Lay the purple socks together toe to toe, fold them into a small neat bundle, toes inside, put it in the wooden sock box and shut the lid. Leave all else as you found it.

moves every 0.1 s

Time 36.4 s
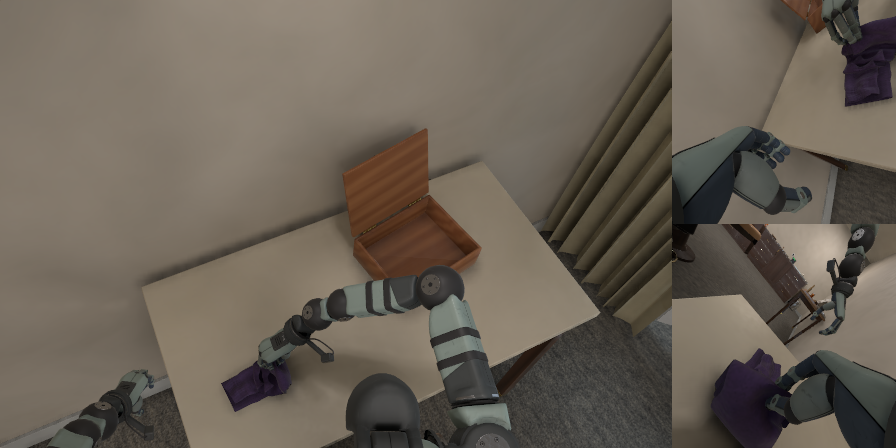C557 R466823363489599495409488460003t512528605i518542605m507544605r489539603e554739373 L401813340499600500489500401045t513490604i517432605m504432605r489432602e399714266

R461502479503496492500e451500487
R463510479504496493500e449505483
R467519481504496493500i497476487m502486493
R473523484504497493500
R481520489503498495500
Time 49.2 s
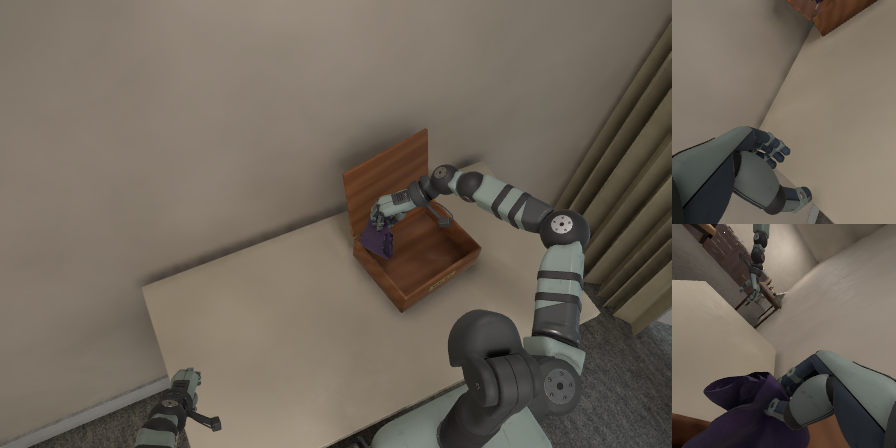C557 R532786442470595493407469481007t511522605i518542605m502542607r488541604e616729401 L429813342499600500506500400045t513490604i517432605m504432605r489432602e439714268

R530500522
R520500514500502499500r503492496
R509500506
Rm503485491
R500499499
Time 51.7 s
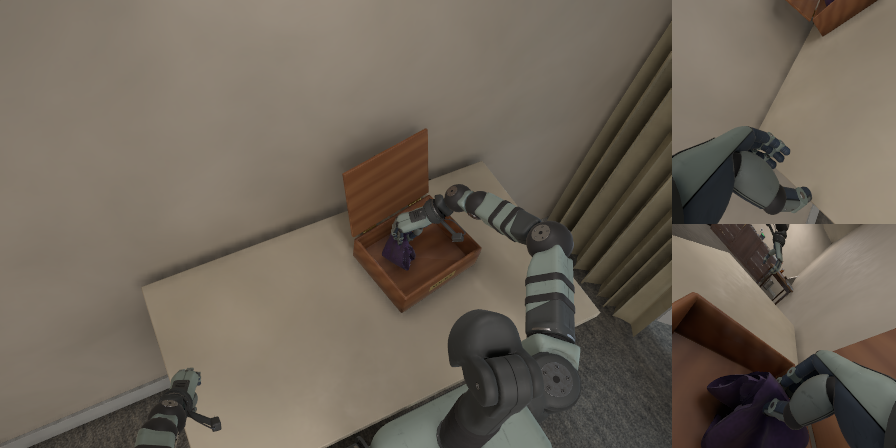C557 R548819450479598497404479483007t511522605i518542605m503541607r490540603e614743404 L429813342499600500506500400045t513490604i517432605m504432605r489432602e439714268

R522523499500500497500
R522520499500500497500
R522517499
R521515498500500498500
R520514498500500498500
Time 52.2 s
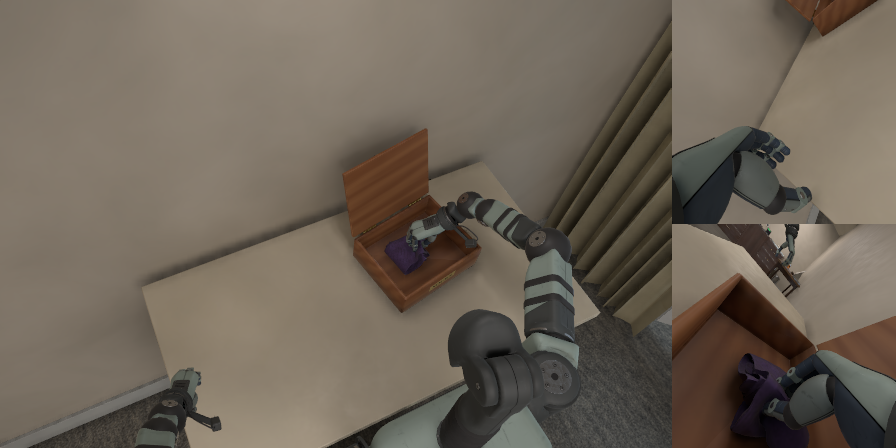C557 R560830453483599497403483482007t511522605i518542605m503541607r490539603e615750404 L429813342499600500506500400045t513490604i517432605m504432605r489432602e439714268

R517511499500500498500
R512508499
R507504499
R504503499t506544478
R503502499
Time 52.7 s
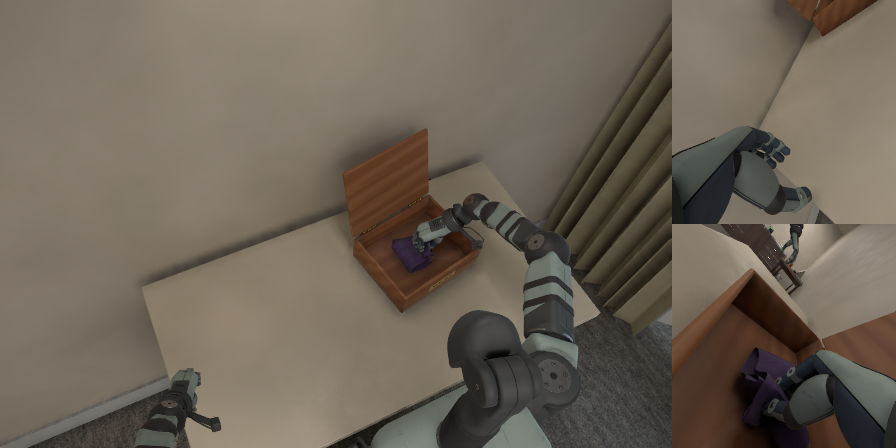C557 R564833453484599498403484482007t512521605i518541605m503541606r490539603e616752403 L429813342499600500506500400045t513490604i517432605m504432605r489432602e439714268

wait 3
Rt506541481i497479488m502489493r500497498
Rt503524493i499497498m500505499r499507500
R502500499t501496500i500521502m500522501r499527501
R502499499t501482500i500529500m500527500r500530501
R500497499t501478499i499527498m502522498r501523499
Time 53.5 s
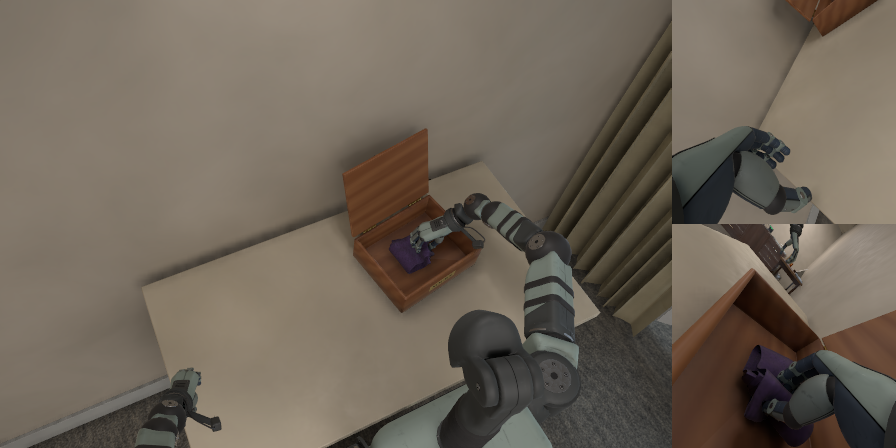C557 R564833454485599498403485482029t512518605i518559607m502559607r489562604e616752403 L429813342499600500506500400045t513490604i517432605m504432605r489432602e439714269

R500496499i499521496m502519497r501510498
R502492498t500495499i500507498m501508498r500506498
R503488498i500500501m500503500r500503499
R504480499t500501500i500497501m499499500
R504475499500501500500m499499501
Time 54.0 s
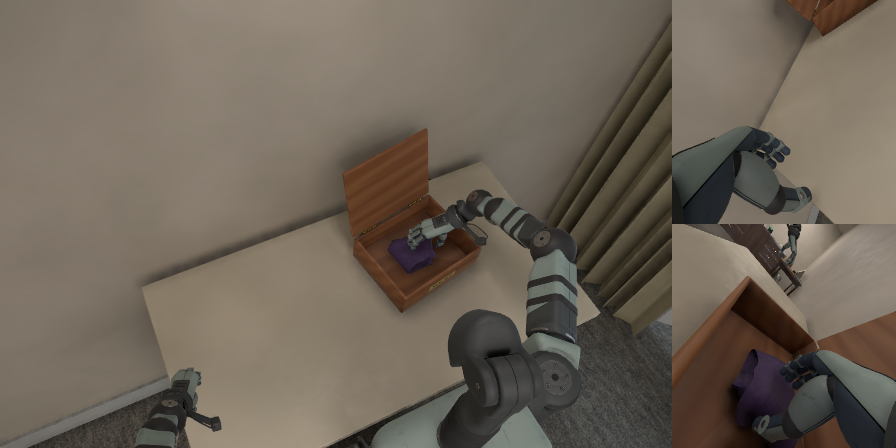C557 R565827454485599498403485482058t513504604i517575605m504575605r490574602e618748403 L429813342499600500506500400045t513490604i517432605m504432605r489432602e439714268

R503475498500505500500
R502476496500510501500e519485489
R500467496500517502500e527479481
R497457496500523503500
R488453500500525503500
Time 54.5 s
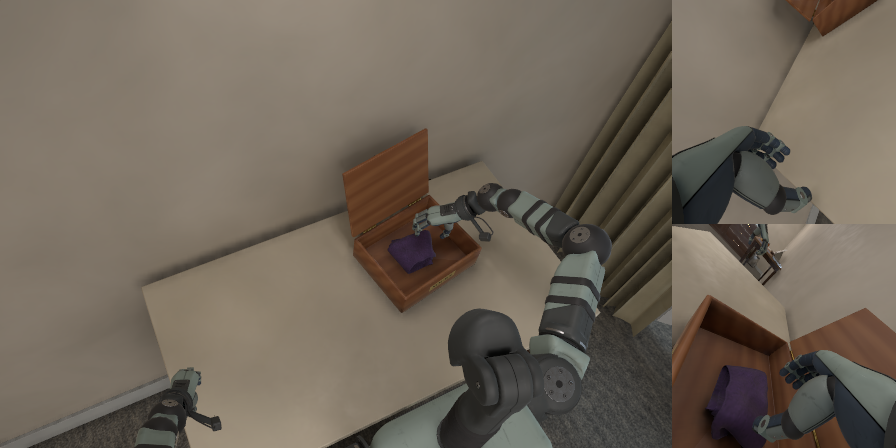C557 R566810453482598501402482507057t513505604i517574605m503574605r490574602e631736397 L429813342499600500506500400045t513490604i517432605m504432605r489432602e439714268

R478453506500524503500
R469455512501522502500
R463457516501521501500
R461458516501520501500
R462458516501519501500
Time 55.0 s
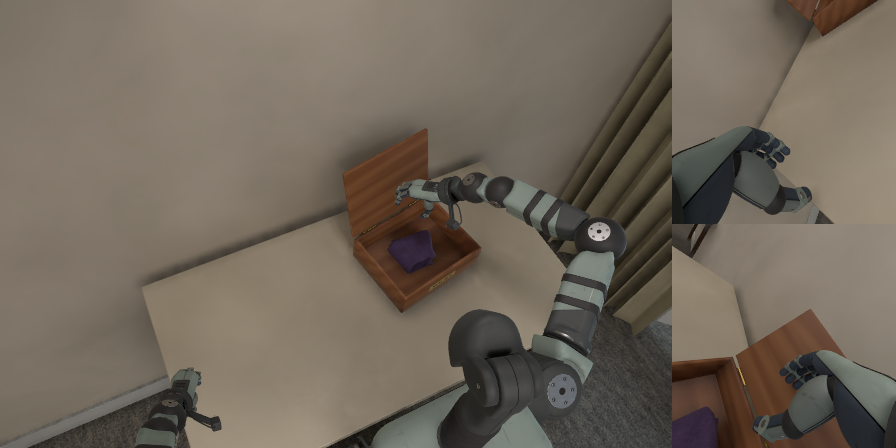C557 R548786457481598510414479547057t513505604i517574605m503574605r490574602e629724395 L429813342499600500506500400045t513490604i517432605m504432605r489432602e439714269

R462458515501519501500
R462458516502520501500e462479511
R462460518502519501500
R464465520501517501500
R468475526501512501500
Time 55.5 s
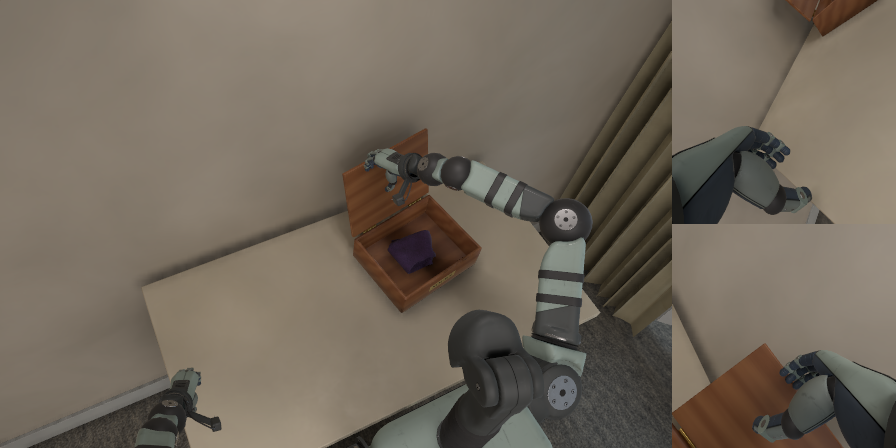C557 R526764463484597518436476573057t513505604i517574605m503574605r490574602e606712396 L429813342499600500506500400045t513490604i517432605m504432605r489432602e439714268

R473487530501508500500
R482496526501504500500
R490500519
R498501509
R501500501
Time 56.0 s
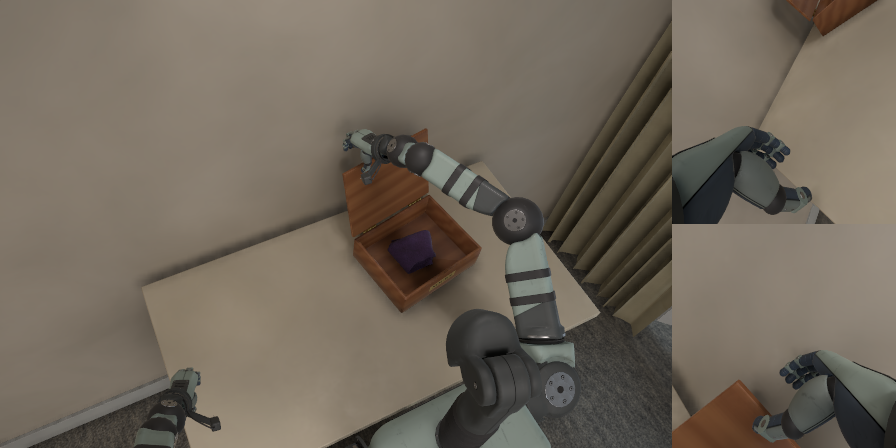C557 R514762473485597519442475577057t513505604i517574605m503574605r490574602e588715397 L428813342499600500506500400045t513490604i517432605m504432605r489432602e439714268

hold
hold
R502506498
R504513496
R506520493
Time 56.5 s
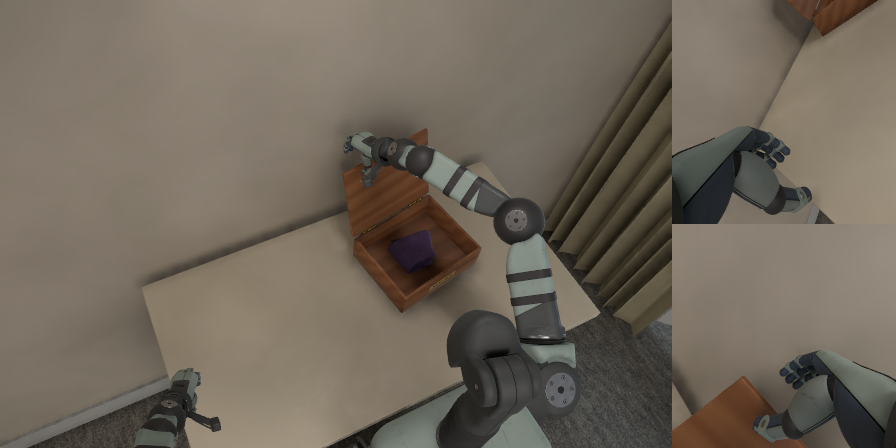C557 R514764472485597520442475577057t513505604i517574605m503574605r490574602e589715397 L428813342500600500506500400045t513490604i517432605m504432605r489432602e439714268

R508524489501500501500
R511520482502500501500
R514512475503500502500
R517504466505500503500e539498490
R521499458506500503500e544498486
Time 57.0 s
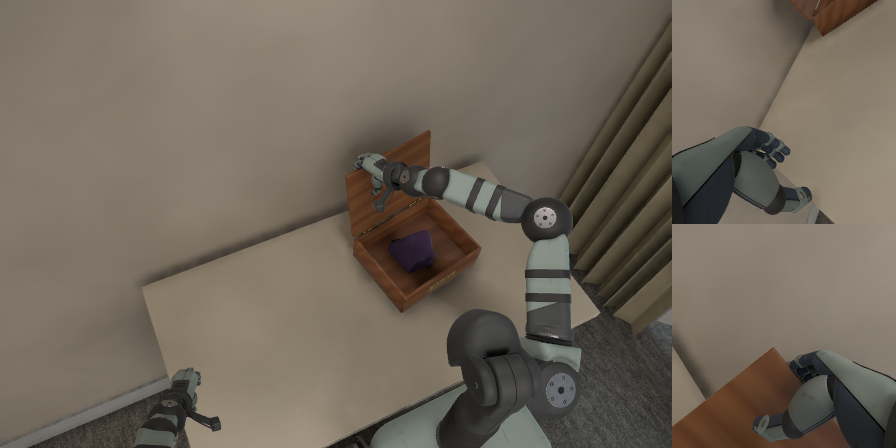C557 R522773463481595524443469576057t513505604i517575605m503574605r490574602e605716398 L428813342500600500506500400045t513490604i517432605m504432605r489432602e439714268

R523499455506500503500e544500483
R522504455507500504500i500499501e541505483
R521512457507500504500e538512484
R520518459506500503500i500499500e535517486
R518524462504500502500e530521488
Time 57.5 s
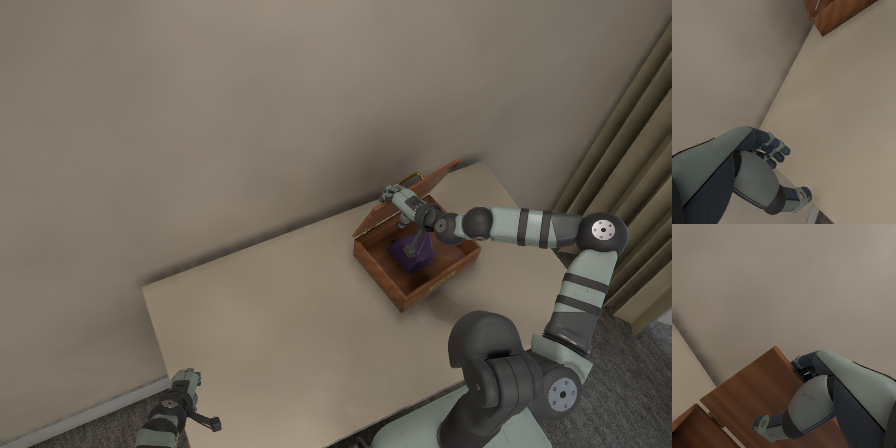C557 R538777442473590536447455572057t513505604i517574606m503574605r490574602e629720393 L429813342499600500506500400045t513490604i517432605m504432605r489432602e439714268

R517528465502500501500
R515533469501499501500
R513536473
R511540477t500501501
R509541481
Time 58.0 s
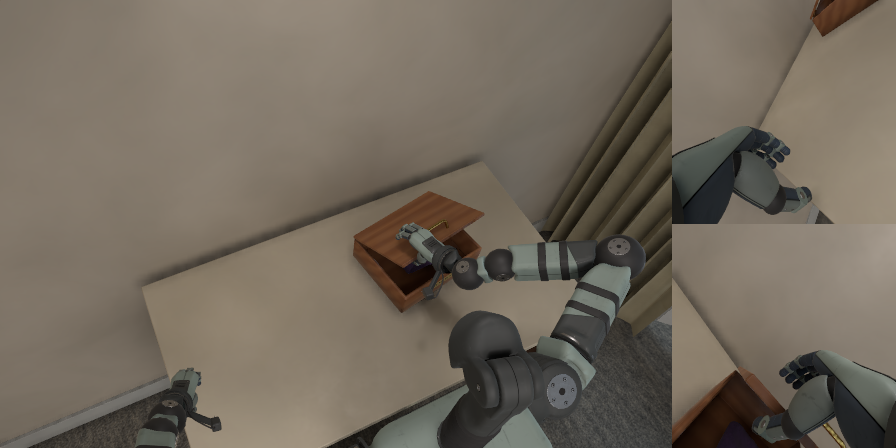C557 R548795428471588538447453571057t513504604i517573605m503574605r490574602e642735390 L429813342499600500506500400045t513490604i517432605m504432605r489432602e439714268

R508537486
R506531490t500503500
R505525492501500500500t499503500
R504519493t499503500
R503513494
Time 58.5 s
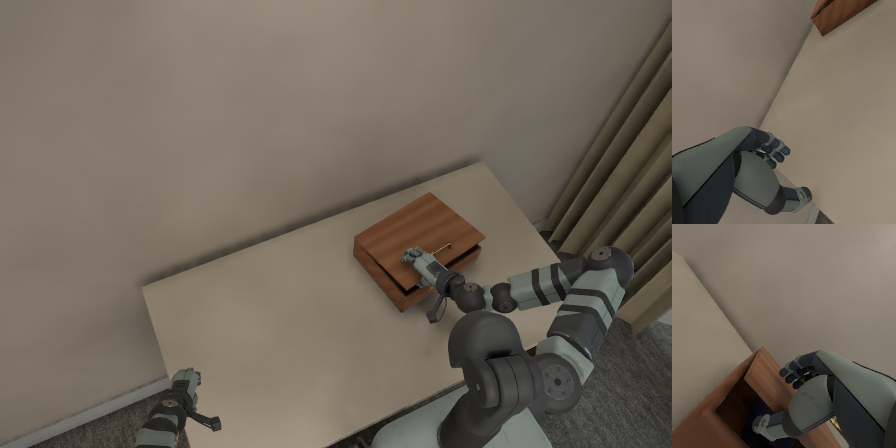C557 R552811423472588538447453571056t513505605i517573605m503574605r490574602e642747391 L429813342499600500506500400045t513490604i517432605m504432605r489432602e439714269

R503508493
R503504493
R503502493
R504502493
R504503494t500498500
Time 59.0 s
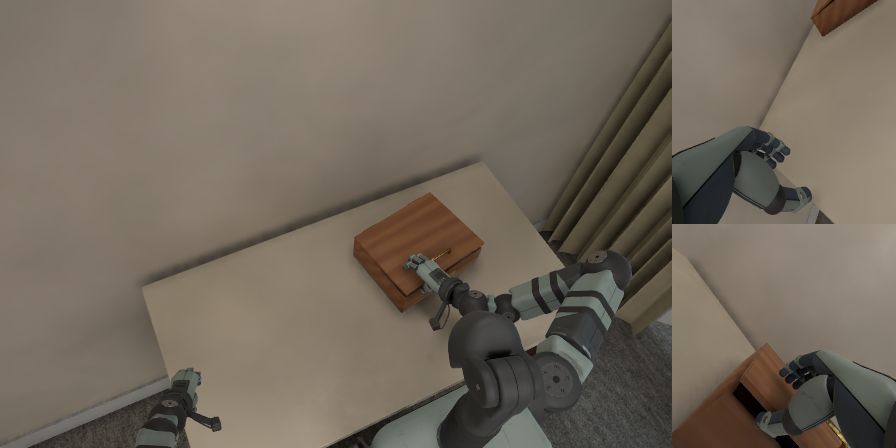C557 R554815420471588538447452570052t512509605i517573605m503574605r490574602e643750391 L429813342499600500506500400045t513490604i517432605m504432605r489432602e439714269

R503503495t500496500
R502503495t500494500
Rt500492500
hold
Rt500499500
Rt500501500
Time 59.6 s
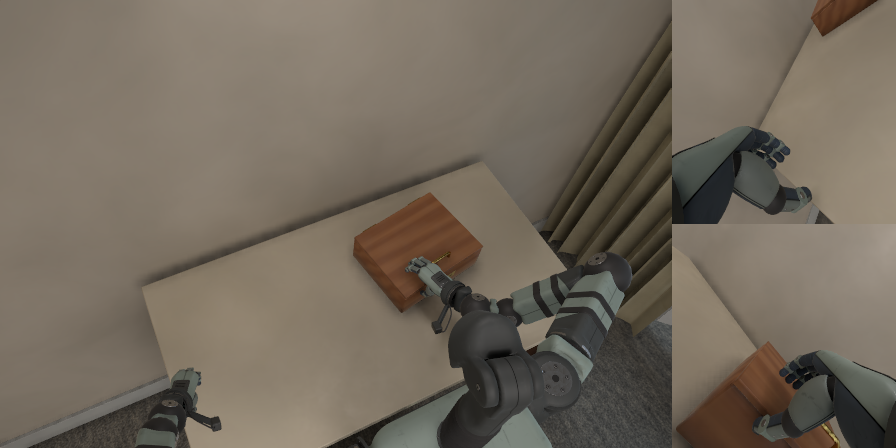C557 R555816419471588538447453570056t512505605i517573605m503574605r490574602e643751390 L429813342499600500506500400045t513490604i517432605m504432605r489432602e439714269

hold
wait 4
R502495494497500498500
R503490489493500497500
R503486488491500496500
R502483489491500496500
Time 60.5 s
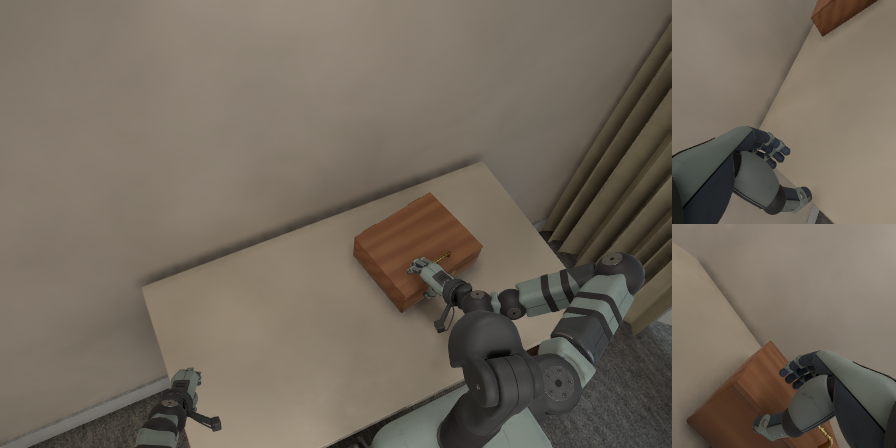C557 R556812416476592531445461573056t512505605i517573605m503574605r490574602e647745387 L429813342499600500506500400045t513490604i517432605m504432605r489432602e439714269

R503481491491500496500
R505479492489500495500
R505470494487500493500
R505463495486500492500
R504468496489501493500
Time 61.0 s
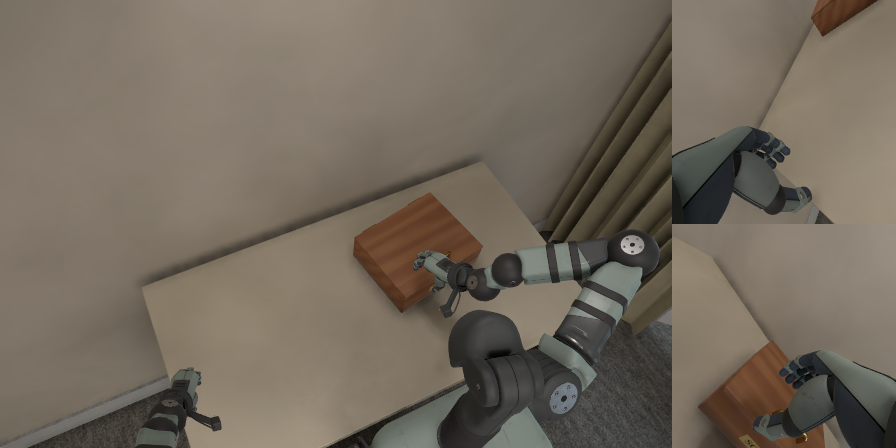C557 R559798412489599513440483578056t512505605i517573605m503574605r490574602e641720385 L429813342499600500506500400045t513490604i517432605m504432605r489432602e439714269

R503478497492501495500
R502489498
hold
hold
hold
